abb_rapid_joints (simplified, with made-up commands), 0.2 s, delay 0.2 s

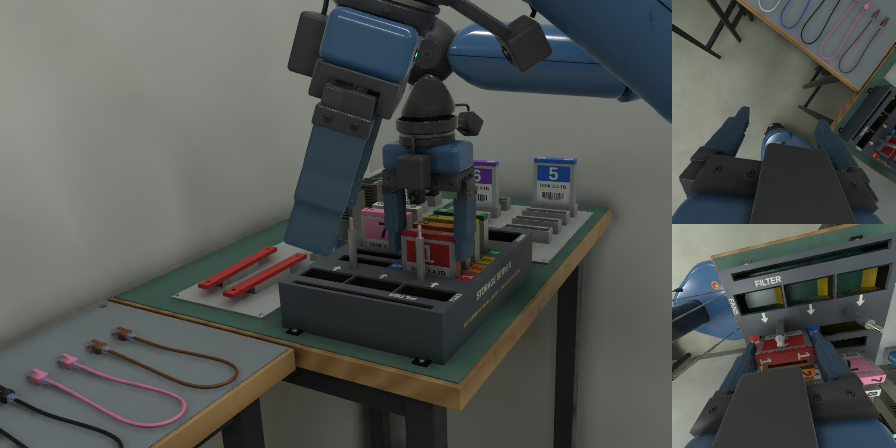R joints -29 24 73 0 -97 -61, 516 31 91, 0 1 -100, 100 0 0, 77. L joints 24 0 131 0 -111 0, 423 369 237, 31 14 -94, 41 -91 0, 94. Torso joints 830. Base. Camera 181 714 352, 54 -79 -29, -83 -55 -7
T_ROB_R: MoveAbsJ [-29.3,23.9,73.3,0.3,-97.1,-60.7], v10, fine, tool0;
T_ROB_R: g_MoveTo 76.6;
T_ROB_L: MoveAbsJ [24.0,0.0,131.4,-0.2,-111.4,0.0], v10, fine, tool0;
T_ROB_L: g_MoveTo 94.0;
Set_torso [829.7];
Set_base [0.0,0.0,0.0];

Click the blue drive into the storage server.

T_ROB_R: MoveAbsJ [-29.3,23.7,74.3,0.3,-98.0,-60.7], v30, fine, tool0;
T_ROB_R: g_MoveTo 75.8;
T_ROB_L: MoveAbsJ [24.0,0.0,131.3,-0.2,-111.3,0.0], v10, fine, tool0;
Set_base [0.0,-0.1,0.0];
